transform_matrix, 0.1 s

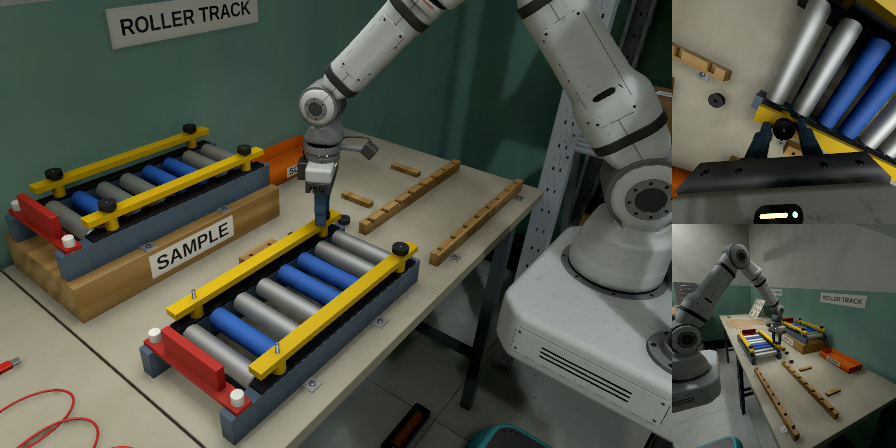R 542 198 103, 0 0 -100, -56 83 0, 37. Base. Camera -51 850 622, 55 -65 -52, -75 -66 2
matrix: -0.829 -0.560 -0.004 0.542 -0.560 0.829 -0.003 0.198 0.005 0.000 -1.000 0.103; gripper: 0.037
base: 0.000 0.000 0.000

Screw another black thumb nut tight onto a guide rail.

matrix: -0.811 -0.585 -0.004 0.542 -0.585 0.811 -0.003 0.198 0.006 0.000 -1.000 0.103; gripper: 0.044
base: 0.000 0.000 0.001
